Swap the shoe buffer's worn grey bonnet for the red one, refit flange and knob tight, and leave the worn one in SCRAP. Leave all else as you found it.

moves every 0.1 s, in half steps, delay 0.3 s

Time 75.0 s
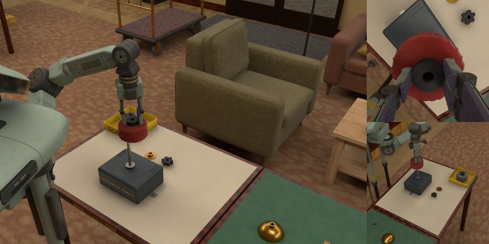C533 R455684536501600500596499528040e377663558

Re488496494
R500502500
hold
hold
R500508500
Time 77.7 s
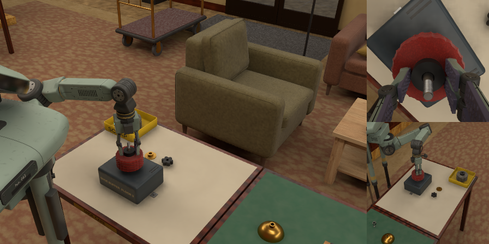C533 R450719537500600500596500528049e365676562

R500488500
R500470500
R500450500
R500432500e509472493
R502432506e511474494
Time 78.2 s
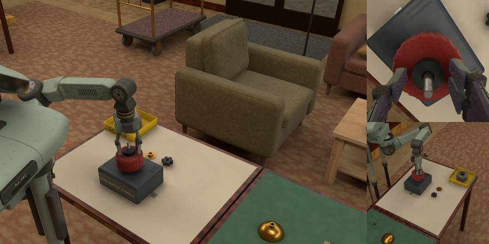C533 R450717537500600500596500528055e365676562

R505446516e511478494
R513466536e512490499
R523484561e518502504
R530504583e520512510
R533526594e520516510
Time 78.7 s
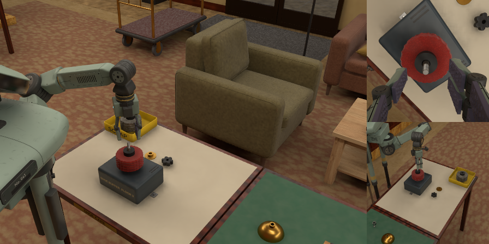C533 R450702539500600500596500528055e367669560

R533544594e515502503
R532560592e514506504
R529570582e514526512
R524584570
R520594558
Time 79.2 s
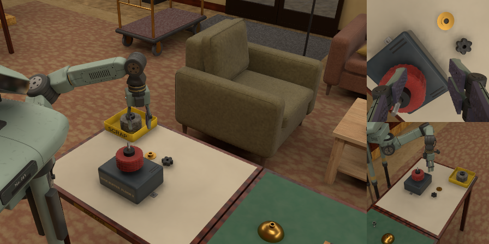C533 R458705560500600499596501528055e372671561

R516600546
R512596531
R508590519
R505574509
R502556503
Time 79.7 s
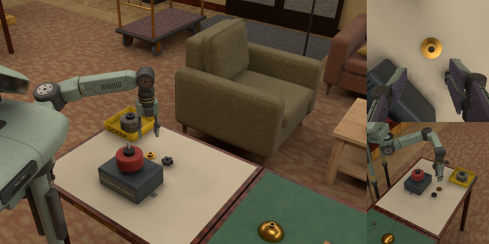C533 R464730578499600499596501528055e376681565

R501534502
hold
hold
hold
R500500500
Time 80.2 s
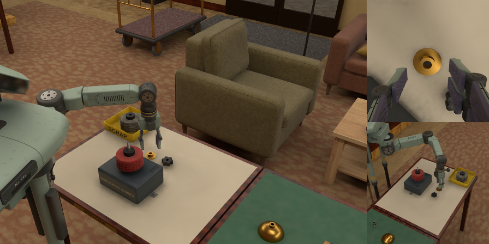C533 R465745580500600500596500528055e376689567

R500504500
R500516500
R500530500
R500538500
R500536500
R500528500
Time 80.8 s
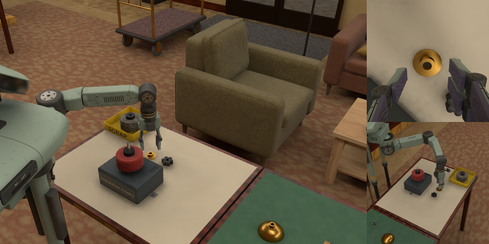C533 R465746580500600500596500528055e376690567

R499520498
hold
R500502500
hold
hold
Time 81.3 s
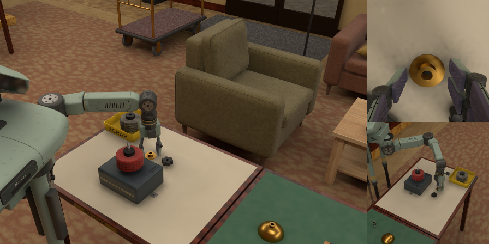C533 R465755580500600500596500528055e376693567

R500500500500500500460
R500500500500500500460
R500500500500500500460
R500500500500500500460
R500500500500500500460
hold
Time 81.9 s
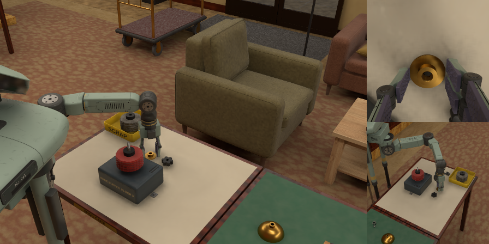C533 R465755580500600500596500528044e376694567

hold
hold
hold
hold
R500490500
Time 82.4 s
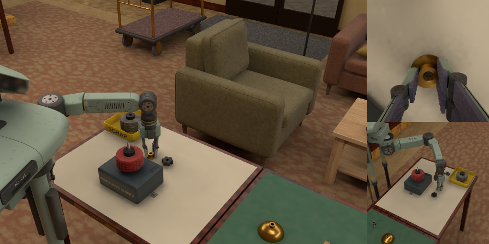C533 R465755580500600500596500528024e376694567

R500472500
R500450500
R499430498e499470496
R497414492e501464494
R493404485e497460492
R490400475e497452490
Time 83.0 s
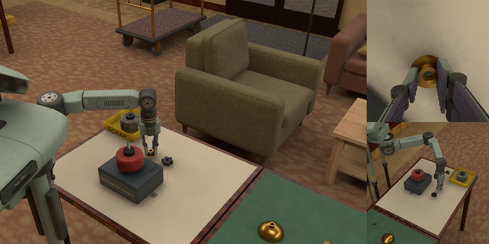C533 R465751580500600500596500528024e376691567

R488404466
R485410456
R482412448
R479420440
R475428433
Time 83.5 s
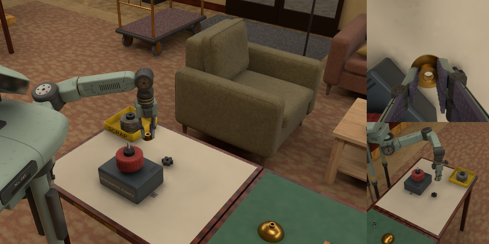C533 R463725575500600500596500528024e375679564

R473436427
R472444420
R471456418e482476486
R472474423
R476494435
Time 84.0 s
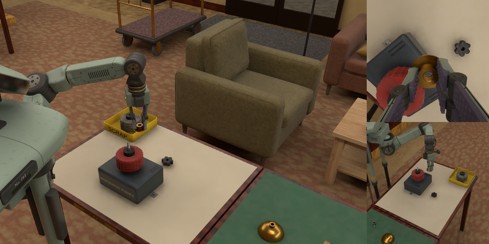C533 R457704559500600500596500528024e370667560

R482510448
R488520466
R494524482
R499520493
hold
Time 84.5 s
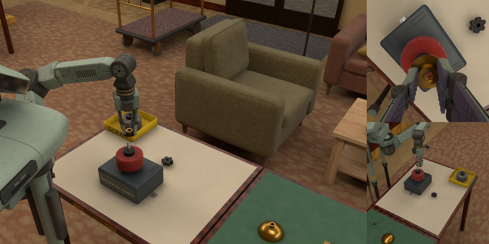C533 R450698540500600501596500528024e365663556

hold
hold
R500508500
R497516500
R497522500
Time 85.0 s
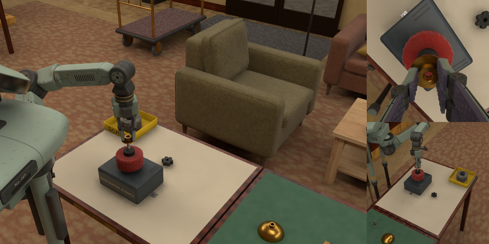C533 R450702538500600500596500528024e364664557

R500526500
R500534500e499520508
R500536500
R500532500
R500522500
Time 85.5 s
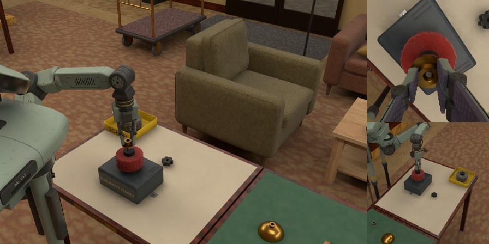C533 R449707537500600500596500528024e364666557

hold
R500502500
hold
hold
R500502500500500500538
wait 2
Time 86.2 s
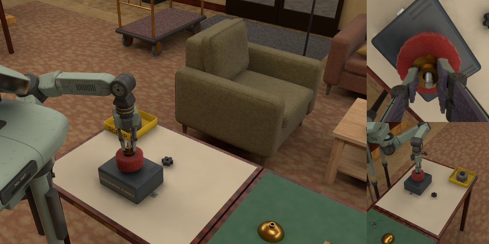C533 R449714537500600500596500528024e363669559

hold
hold
hold
hold
hold
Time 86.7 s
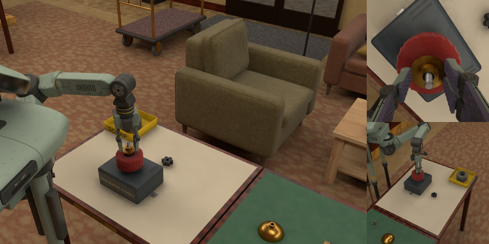C533 R449714538500600500596500528048e363669559

R500490500
R500472500
R500454500
R501446502
R511450507
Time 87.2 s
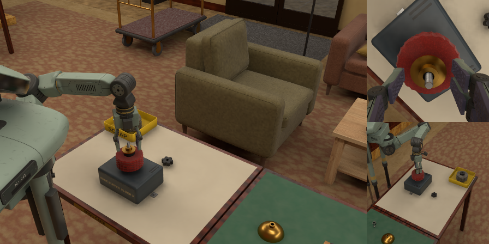C533 R449714537500600500596500528062e363669559

R525464521
R543482538e541496506
R559496553e556504512
R568512561e560510514
R574526564e561514513
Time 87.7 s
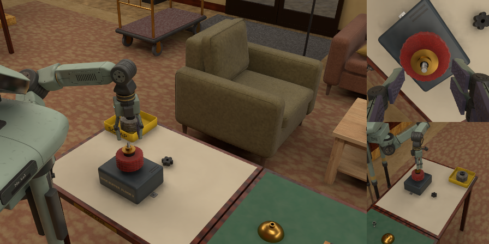C533 R452701539500600500596500528062e366663557

R571542564502498499500e560522514
R567558559
R558572551
R549582543
R540590535
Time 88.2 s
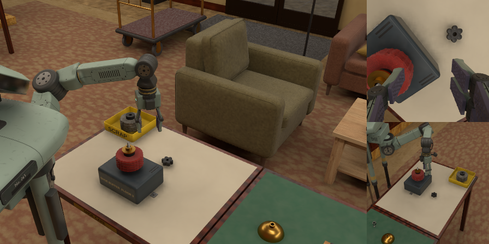C533 R469705555499600499596501528062e382666560

R531596526
R520592520
R511580511
R505566503
R501550502
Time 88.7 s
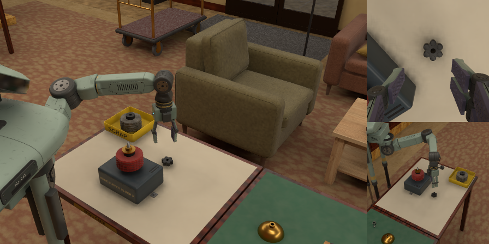C533 R482727566499600499596501529062e393677564

R501532502
hold
hold
R499500498500498500500
R500500500
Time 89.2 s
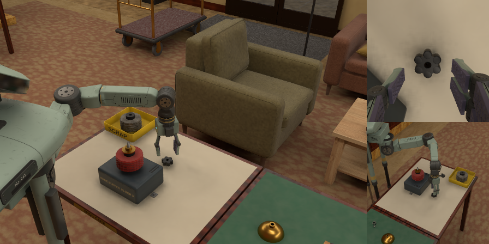C533 R484743567500600500596500529062e393684566

hold
R500510500
R499528498
R500542500
R500544500500502500500e501528504
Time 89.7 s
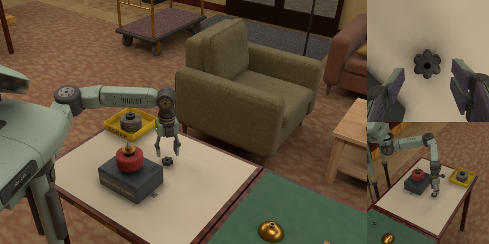C533 R484743567500600500596500529062e393684566

R500538500e498526504
R500528500
R500516500
hold
hold
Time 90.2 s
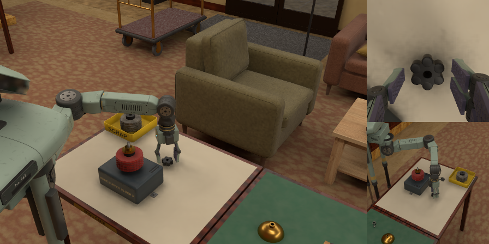C533 R484753567500600500596500529062e393690567

hold
R500500500500500500460
R500500500500500500460
R500500500500500500460
R500500500500500500460
R500500500500500500460
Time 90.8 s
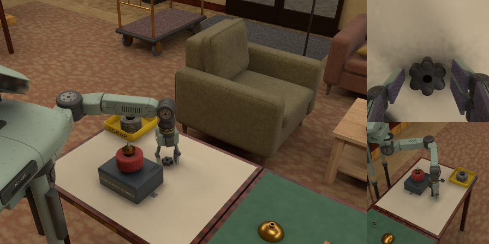C533 R484755567500600500596500529062e393691567

R500500500500500500460
R500500500500500500490
R500500500500500500490
R500490500500500500490
R500474500
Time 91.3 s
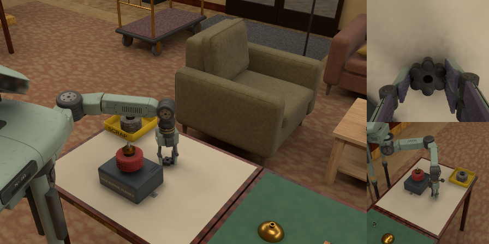C533 R484755567500600500596500529044e393691567

R500450500500498500500
R499430498500496500500
R493414495500492500500
R487406490500490500500
R481404482500488500500
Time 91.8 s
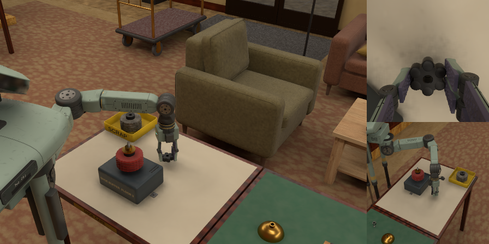C533 R484750567500600500596500529043e393688566

R473402475500488500500
R465408469498488501500
R459414464498488501500e469460486
R453422460498488501500
R446426454498490501500
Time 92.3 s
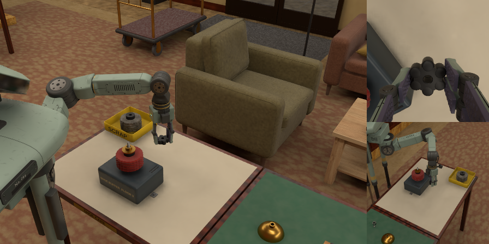C533 R478722563501600500592499539043e389675563

R441434447498490501500
R438444444498488501500
R437458445498488501500
R438474447498488501500
R446492454498488501500e454494487
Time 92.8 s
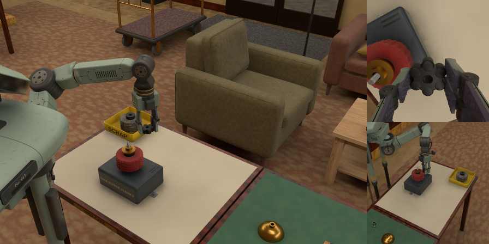C533 R465702550501600500588499548043e378664559

R460510465498488501500
R474522477498490501500
R487524487498492501500
R495518494498494501500
R499510498
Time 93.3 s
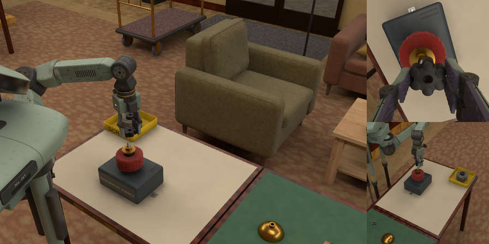C533 R451698539501600501582499557043e365659555

hold
hold
hold
R500508500
R500514500
R500520500
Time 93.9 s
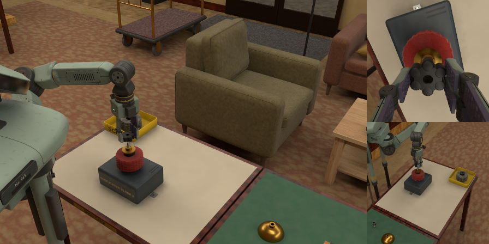C533 R450702538500600500580500560043e363660554

R500522500
R500520500
R500516500
R500510500
hold
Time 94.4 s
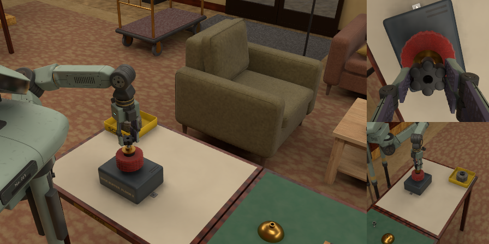C533 R450707538500600500580500560043e363661555

R500502500500500500500
hold
R500502500500508500500
R500502500500546500500e509530518
R500502500500588500500
R501502502500608500500
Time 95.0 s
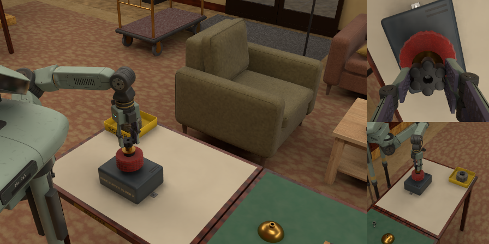C533 R450708537500600500580500560043e362662555

R501502502500612500500e512532516
R501502502500612500500e502508503
R501502502500614500500e502508503
R501502502500614500500e501504502
R501502502500612500500e497498500
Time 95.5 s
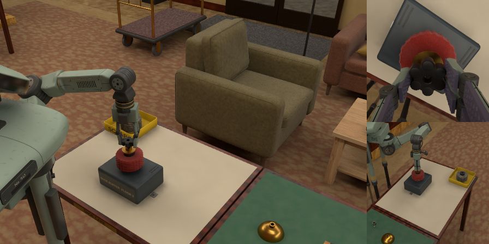C533 R450708537500600500600500492043e366671560

R501502502500614500500e501502502
R501502502500614500500e501502502
R501502502500614500500e499498498
R501502502500610500500e501504502
R501502502500612500500e500500500
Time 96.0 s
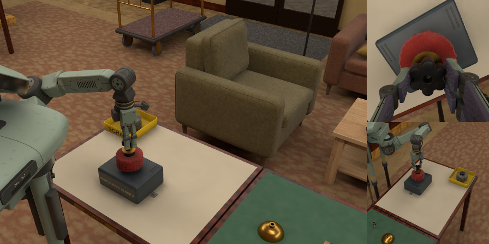C533 R450708538500600500533500406043e366672561

R501502502500614500500e499496498
R501502502500612500500e500506503
R501502502500612500500e501504502
R502502499500612500500e499496498
R502502499500614500500e501504502
